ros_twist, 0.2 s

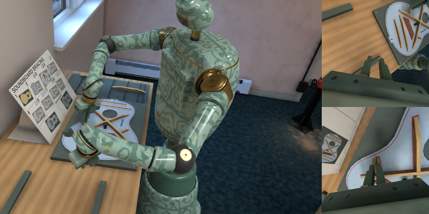R 474 -132 50, 17 -4 -98, -91 -38 -15, 7. L 524 263 168, -4 -43 -90, -90 -38 23, 22. Base. Camera 647 1027 940, -37 -75 -55, -93 34 15

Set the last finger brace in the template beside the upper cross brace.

right_twist: {linear: {x: -0.001, y: -0.002, z: -0.006}, angular: {x: -0.01, y: 0.02, z: -0.01}}
right_gripper: {position: 0.000}
left_twist: {linear: {x: 0.000, y: 0.000, z: 0.000}, angular: {x: 0.00, y: 0.00, z: 0.00}}
left_gripper: {position: 0.022}
cmd_vel: {linear: {x: 0.000, y: 0.000}, angular: {z: 0.00}}
